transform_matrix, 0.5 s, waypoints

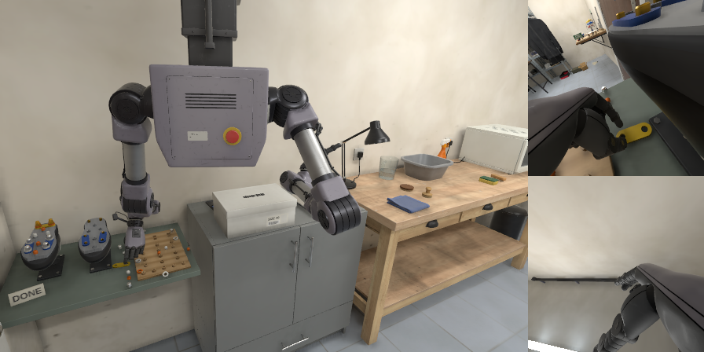R 237 -423 567, 2 -73 68, 82 40 41, 96, tips 15 -12 123, 26 105 124, 5 106 125, -16 106 122, -40 102 103. L 278 385 27, -5 26 -97, 95 32 4, 7, tips 15 -31 125, 22 -62 126, 5 -44 74, -11 -40 66, -27 -38 59. Base. Camera -862 -35 813, 93 -12 -34, -12 -99 3
right matrix: 0.575 0.818 0.019 0.237 -0.551 0.404 -0.730 -0.423 -0.605 0.409 0.683 0.567; gripper: 0.096; thumb: 0.015 -0.012 0.123; index: 0.026 0.105 0.124; middle: 0.005 0.106 0.125; ring: -0.016 0.106 0.122; little: -0.040 0.102 0.103
left matrix: -0.319 0.947 -0.047 0.278 0.912 0.320 0.255 0.385 0.257 0.038 -0.966 0.027; gripper: 0.007; thumb: 0.015 -0.031 0.125; index: 0.022 -0.062 0.126; middle: 0.005 -0.044 0.074; ring: -0.011 -0.040 0.066; little: -0.027 -0.038 0.059
base: 0.000 0.000 0.000

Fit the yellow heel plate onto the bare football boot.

right matrix: 0.575 0.818 0.019 0.237 -0.552 0.404 -0.730 -0.423 -0.605 0.409 0.683 0.567
left matrix: -0.311 0.949 -0.044 0.277 0.915 0.312 0.256 0.390 0.256 0.039 -0.966 0.015; thumb: 0.015 -0.030 0.124
